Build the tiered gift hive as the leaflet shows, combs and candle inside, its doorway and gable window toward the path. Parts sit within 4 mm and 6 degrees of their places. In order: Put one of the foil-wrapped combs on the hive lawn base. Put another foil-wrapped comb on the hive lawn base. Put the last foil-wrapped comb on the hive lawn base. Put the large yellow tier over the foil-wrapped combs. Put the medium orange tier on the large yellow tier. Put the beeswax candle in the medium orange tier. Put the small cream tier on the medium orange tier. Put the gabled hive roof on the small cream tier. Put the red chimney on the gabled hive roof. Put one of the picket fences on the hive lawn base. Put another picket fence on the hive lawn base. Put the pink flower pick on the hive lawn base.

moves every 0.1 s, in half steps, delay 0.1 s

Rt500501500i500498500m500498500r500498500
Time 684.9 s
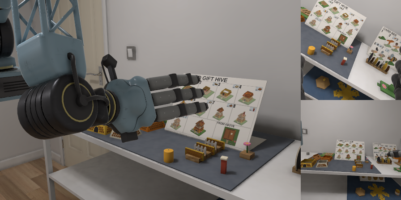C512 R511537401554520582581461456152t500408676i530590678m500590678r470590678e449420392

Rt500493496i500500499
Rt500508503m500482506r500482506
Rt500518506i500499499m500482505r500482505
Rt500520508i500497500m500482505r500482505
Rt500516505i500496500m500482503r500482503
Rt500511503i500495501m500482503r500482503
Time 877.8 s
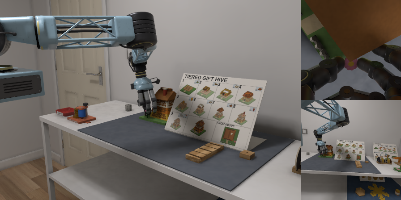C512 R498594618515599492527488404019t500478675i530543678m500520678r470475619e495493513

Rt500494499m500503499
Rm500503499
Rt500495500m500504500
Rt500498501m500504501
hold
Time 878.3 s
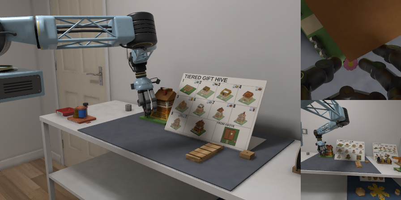C512 R498594618515599492527488404031t500471675i530543678m500525678r470475619e495493513

hold
Rm500501500
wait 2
R500490500
R500482500
R500470500
R498458499501500498500
R496434498506500492500e505460485
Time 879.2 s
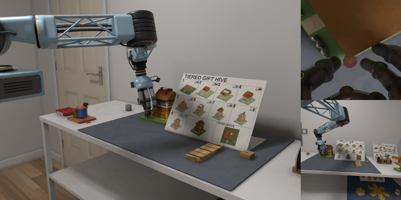C512 R498590618515599492527488404032t500471676i530543678m500527678r470475619e495489512

R492412494509498484500e506440472
R483398485513498477500e505420465
R472396480515498472500e501410459
R452406469518498471500e499416460
R438422458517498473500
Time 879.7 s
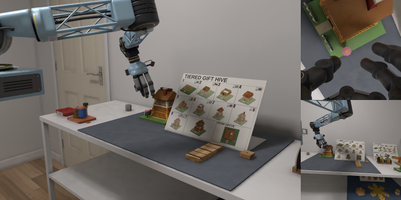C512 R495569616530595502527493404032t500471676i530543678m500527678r470475619e496474505

R423452447514498474500
R421482446514500475500e492458488
R441512460510500483500
R470528480
R490524493
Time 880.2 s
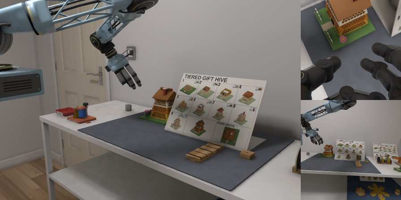C512 R478559604551585515528501404032t500471676i530543678m500527678r470475619e495461499

R496512498
hold
hold
R504494486
R511490467500498500500
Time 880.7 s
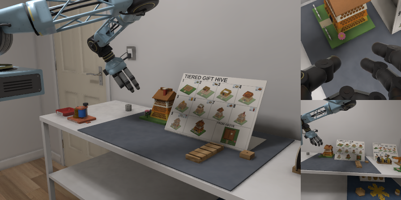C512 R477562604551585515527500404032t500471676i530543678m500527678r470475619e495462500

R518486442501494498500
R526486424500490500500e514482412
R529484412500488500500e513476391
R532486407500488500500e510478383
R531488404500488500500e502474380
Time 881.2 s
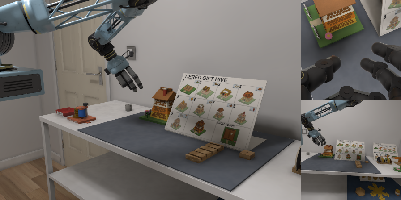C512 R482558587550585519534500406032t500471676i530543678m500527678r470475619e498456476

R532490407499488502500e496478379
R530498410497490501500e494482385
R526510420498490499500e492496402
R517522448500494500500
R509528476
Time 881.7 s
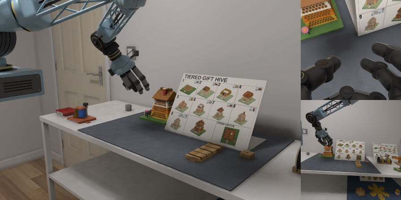C512 R490558564548585523544500410032t500471676i530543678m500527678r470475619e497453450

R503520493
hold
hold
hold
hold
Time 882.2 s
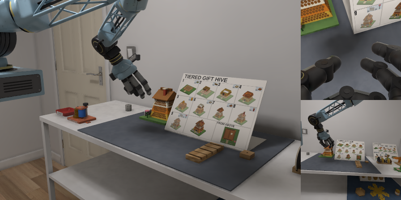C512 R490561562548585523544500410032t500471676i530543678m500527678r470475619e498455449

hold
R500500500
hold
hold
hold
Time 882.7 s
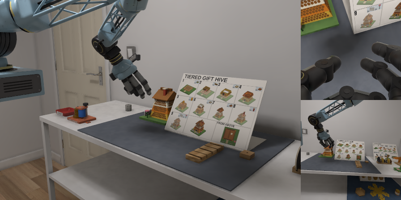C512 R490561563548585523543500410032t500471676i530543678m500527678r470475619e498455449

hold
hold
hold
hold
hold
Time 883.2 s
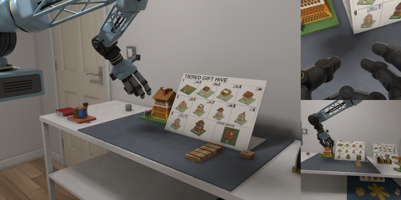C512 R490561563548585523543500410032t500471676i530543678m500527678r470475619e498455449

done
